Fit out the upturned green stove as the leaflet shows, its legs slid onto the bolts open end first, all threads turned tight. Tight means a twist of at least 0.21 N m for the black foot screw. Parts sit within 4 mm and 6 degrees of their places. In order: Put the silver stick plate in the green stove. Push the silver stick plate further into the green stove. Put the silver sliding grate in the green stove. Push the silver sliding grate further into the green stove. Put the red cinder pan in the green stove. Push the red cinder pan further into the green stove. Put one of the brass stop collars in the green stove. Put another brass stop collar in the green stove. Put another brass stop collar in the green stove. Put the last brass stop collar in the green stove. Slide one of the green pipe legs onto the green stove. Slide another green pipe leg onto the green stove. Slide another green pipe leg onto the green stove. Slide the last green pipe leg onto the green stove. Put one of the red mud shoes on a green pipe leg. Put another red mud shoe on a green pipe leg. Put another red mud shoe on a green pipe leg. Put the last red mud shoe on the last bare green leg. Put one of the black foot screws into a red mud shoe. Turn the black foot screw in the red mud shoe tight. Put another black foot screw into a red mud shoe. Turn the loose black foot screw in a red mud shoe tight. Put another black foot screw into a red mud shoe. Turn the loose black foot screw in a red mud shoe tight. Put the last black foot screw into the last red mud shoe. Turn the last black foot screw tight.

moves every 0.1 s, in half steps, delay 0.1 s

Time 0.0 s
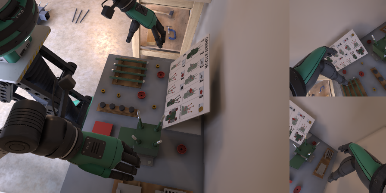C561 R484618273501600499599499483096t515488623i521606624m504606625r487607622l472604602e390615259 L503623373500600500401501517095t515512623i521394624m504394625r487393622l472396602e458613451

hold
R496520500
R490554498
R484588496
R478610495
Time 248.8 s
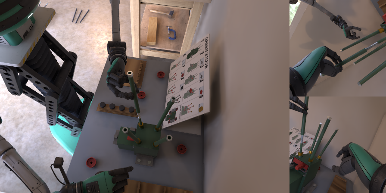C561 R489666271566564538568427503020t515523624i515571625m507543574r490540566l479539560e382630302 L494633326572488431570504572009t515466624i524443626m506442625r490457556l478459551e466601452

hold
hold
Lt500486496
L500500500
L500506498
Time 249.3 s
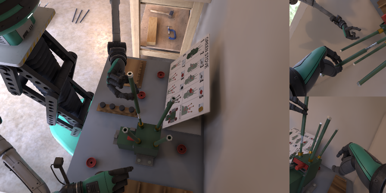C561 R489666271566564538568427503020t515523624i515571625m507543574r490540566l479539560e382630302 L494633326572488431570504572009t515466624i524443626m506442625r490457556l478459551e466601452

L502514498
L504528496
L506544494
L504556490
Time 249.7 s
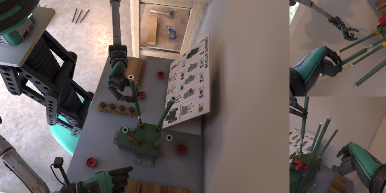C561 R489666271566564538568427503020t515523624i515571625m507543574r490540566l479539560e382630302 L495641324572488431570504572009t515466624i524443626m506442625r490457556l478459551e465602448

L506562490
L506560490
L506550492
L504532496
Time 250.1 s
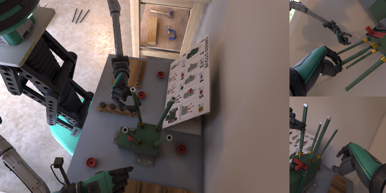C561 R489666271566564538568427503020t515523624i515571625m507543574r490540566l479539560e382630302 L496652322571487431570504572009t515466624i524443626m506442625r490457556l478459551e464606439

L502518498
hold
hold
hold
L500500500
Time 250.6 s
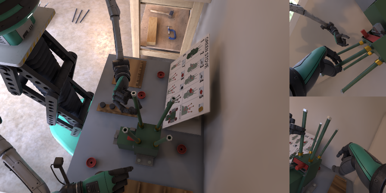C561 R489666271566564538568427503020t515523624i515571625m507543574r490540566l479539560e382630302 L496654322572488431570504572009t514467624i524443626m506442625r490457556l478459551e463607438

Lt501490497i499506498m500504499
Lt500496499i500502499m500501499
Lt500501500i500499500m500499500
Lt500501500i500499500m500499500
Lt500502500i500498500m500498500
L500500500t500502500i500498500m500498500
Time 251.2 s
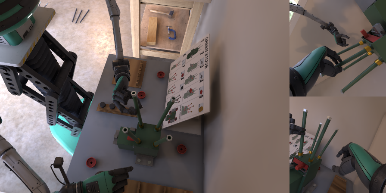C561 R489666271566564538568427503020t515523624i515571625m507543574r490540566l479539560e382630302 L496654322572488431569504572013t514469624i524440626m506440626r490457556l478459551e463607438

Lt500506500i500493500m500494500r500501501l500501501
Lt501507500i500491500m500492500r500503503l500501504
Lt501505500r500502506l500501503
Lt501501500r500501504l501502504
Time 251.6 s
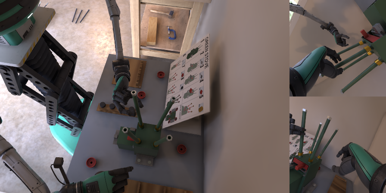C561 R489666271566564538568427503020t515523624i515571625m507543574r490540566l479539560e382630302 L496654322572488431569504572028t515475624i524432626m506432626r490460560l478460555e463607438

Lr500500503l501502503
Lr500500502l501501503
Lr500500502
Lr500500502l500500502
Lr500500502
Lr500500502
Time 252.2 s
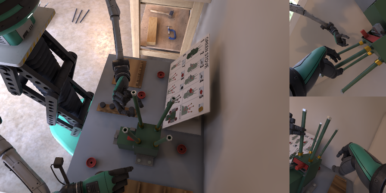C561 R489666271566564538568427503020t515523624i515571625m507543574r490540566l479539560e382630302 L496654322572488431569504572028t515474624i524431626m506432626r490460565l478462559e463607438

Lr500500502
R500494500
R500470500
R500442500
R500418500
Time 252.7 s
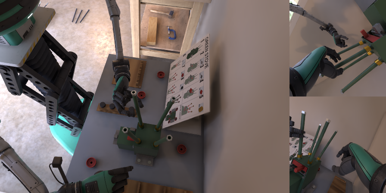C561 R489659271566564538569427503020t515523624i515571625m507543574r490540566l479539560e379630301 L496654322572488431570504572028t515474624i524431626m506432626r490460566l478461559e463607438

R500404500
R500396500
R500398500
R500412500e479484471
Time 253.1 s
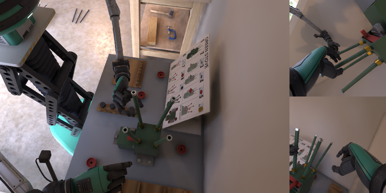C561 R489638271566565538569427503020t515523624i515571625m507543574r490540566l479539560e373627297 L496654322572488431570504572028t515474624i524431626m506432626r490460566l478461559e463607438

R500430500
R500460500
hold
hold
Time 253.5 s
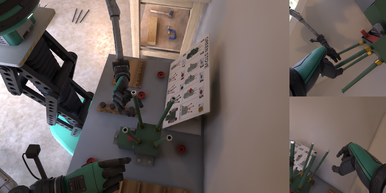C561 R489628271566564538569427503020t515523624i515571625m507543574r490540566l479539560e371625293 L496654322572488431569504572028t515474624i524431626m506432626r490460566l478461559e463607438

hold
R498516502502500494500 L486502512t500505500i500496500m500495500
R494534502506500486500 L473506529498498502500t500511500i500490500m500490500
R492546504507500480500 L471516553496490512500t500515500i500485500m500485500
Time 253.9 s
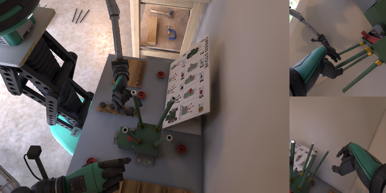C561 R489632271569560540565424502020t515523624i515571625m507543574r490540566l479539560e372627297 L493655325572488432569505572036t515479625i524427626m506427626r490460566l478461559e462608441

R492554506507500478500 L480526571493480524500t500512500
R492560506507500478500 L502536576487470536500
R492560504507500478500 L524542573485464546500
R492560504507500478500 L534544569485460550500
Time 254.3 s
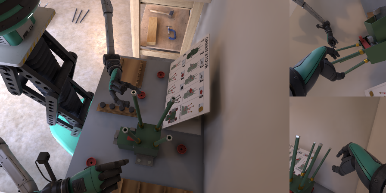C561 R487643273579545543551414497020t515523624i515571625m507543574r490540566l479539560e379632307 L494663341586504448549527583059t515490625i524416626m506416626r490460566l478461559e454614453

R494560504509500478500 L536544569485458550500
R494552504507500482500e530500495 L536544569483458550500
R496538504506500486500e517494481 L538544571483458550500
R496522502e508496486 L538542571485458550500
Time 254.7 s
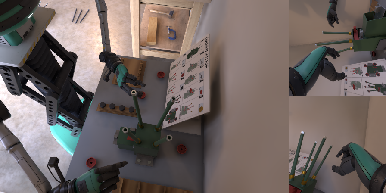C561 R486654273584530545538408492020t515523624i515571625m507543574r490540566l479539560e386632307 L502673357590535474507548587060t515491625i524416626m506416626r490460566l478461559e447617459

R498506500500500498500 L538542571485458550500
R500500500 L540542571485458550500
L542542573485458550500e492498516
L542542571485458550500e500494514
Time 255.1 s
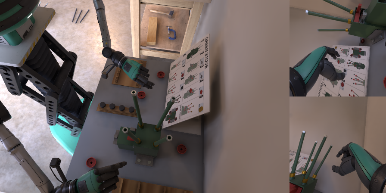C561 R486655274585529545536407492020t515523624i515571625m507543574r490540566l479539560e386632307 L511684374575566495461551577060t515491625i524416626m506416626r490460566l478461559e443618463

L544544571485460550500e504492512
L544544573485460550500e508490508
L546542573485458550500e516486504
L546544575485458550500e524482499
